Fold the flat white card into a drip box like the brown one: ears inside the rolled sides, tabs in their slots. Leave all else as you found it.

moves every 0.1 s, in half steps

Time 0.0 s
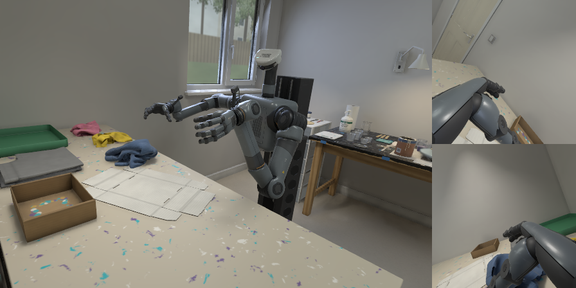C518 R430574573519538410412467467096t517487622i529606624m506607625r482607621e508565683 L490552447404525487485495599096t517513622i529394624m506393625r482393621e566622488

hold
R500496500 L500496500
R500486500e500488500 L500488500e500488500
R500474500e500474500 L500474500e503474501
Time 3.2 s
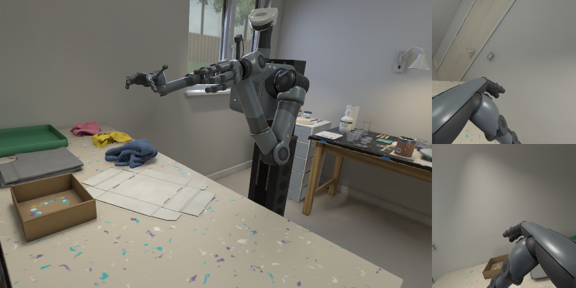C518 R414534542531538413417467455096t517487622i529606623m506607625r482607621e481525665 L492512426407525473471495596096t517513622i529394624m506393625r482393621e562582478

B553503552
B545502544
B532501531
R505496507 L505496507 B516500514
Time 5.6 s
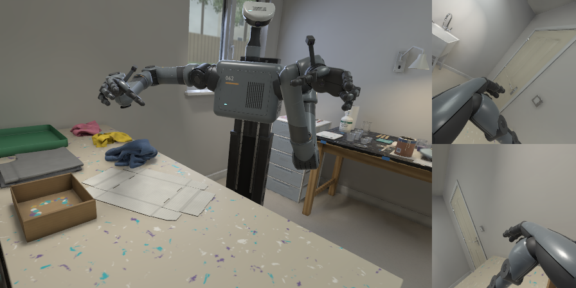C518 R433533448574538444455467417096t517487622i529606623m506607625r482607621e419525583 L560512392436525427424495565096t517513622i529394623m506393625r482393621e591582473

hold
hold
Lt517491502i501493497m500497500
Lt548462497i502482491m500484497r499493497
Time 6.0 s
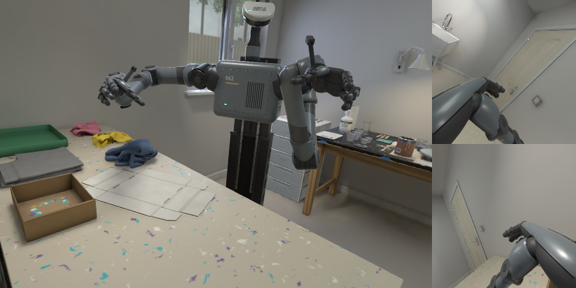C518 R432533448574538444455467417096t517487622i529606623m506607625r482607621e419525583 L560512392436525427424495565096t527508624i529391622m506391625r482393621e591582473

Lt560432480i503470480m500468489r498480491
Lt539412460i503471477m500468485r497474486
Lt497418454i502482484m500472481r497473482
Lt478447469i501494494r498486489
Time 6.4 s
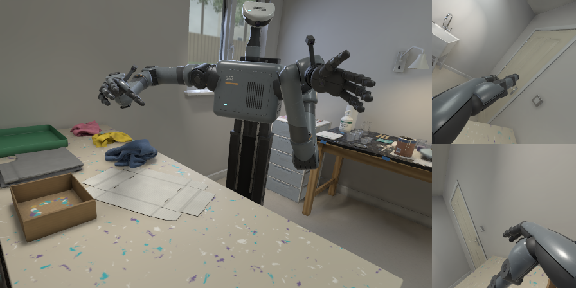C518 R432533448574538444455467417096t517487622i529606623m506607625r482607621e419525583 L560512393436525427424495565047t581422587i533361601m506356610r479366607e591582473

Lt484480489i500497496m500494494r499491492
Lt492497502i500502501m500508507r500497497
Lt495507511i499509509m500554522r502523514
Lt487513516i497524519m500598499r507578514
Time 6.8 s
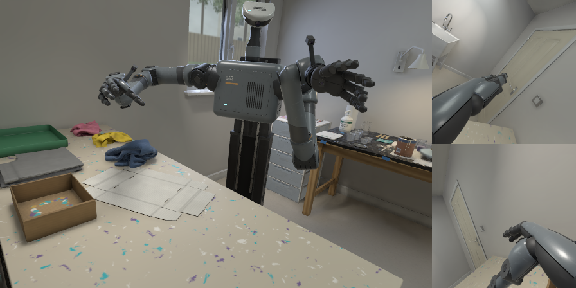C518 R433533448574538444455467417096t517487622i529606623m506607625r482607621e419525583 L560512393436525427424495565015t560404582i532364604m506382623r480372611e591582473

Lt478518515i497527519m500596457r509601476
Lt479515509m500555441r505574443
Lt486510505i499510505
Lt493505501
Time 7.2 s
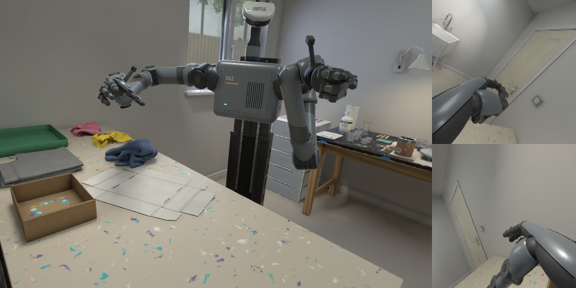C518 R433533448574538444455467417096t517487622i529606623m506607625r482607621e419525583 L560512393436525427424495565000t538421595i530389620m506460567r487463563e591582473

Lm500500496r500499493
R503508501503502501500t500502501i500498501m500497500r500498500 L496502500499504498500t498501499m500500498
R508544508514508513500t500505502i500497501m500498500 L469510498495524485500t499501500
R517584514526514526500t500502501i500498501 L441520499493544468500
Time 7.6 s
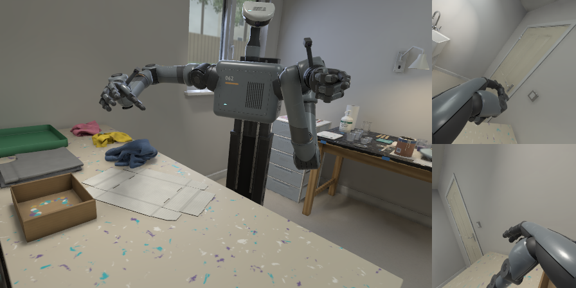C518 R433538449571543444454469417096t517489623i529604624m506605625r482605621e420523584 L557513392432527432429500570000t535423594i530390621m506460565r487462560e593582474

R523600523529516531500i500496501m500499500r500497500 L431528506490554461500
R525598526525516533500t500509502i499491502m500495500r501494500 L429534511488558462500
R523592529521514534500t500503501i500499500m500498500r500498500 L429538518484558463500e558494514
R521586534519512533500t500505500i500500498m500495500r500495500 L428542525482558462500
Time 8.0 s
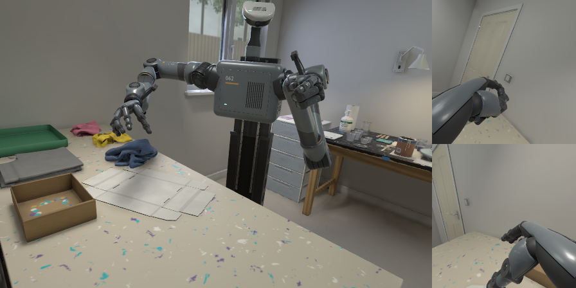C518 R437560454551569448450474417086t517495624i528594627m506602625r483601621e421516586 L541521396420543459466523591000t535423594i530390621m506460565r487462560e603582476

R521578539514510533500i500504498m500495500r500496500 L427548534482556462500
R522572541510510533500t500503499r500495500 L428552540482556462500
R523564542507508532500t500503500i500498499m500495500r500496500e506512513 L428558546480556463500
R524554544503506532500t500505500i500496500m500495500r500495500e509516516 L429564552478556464500
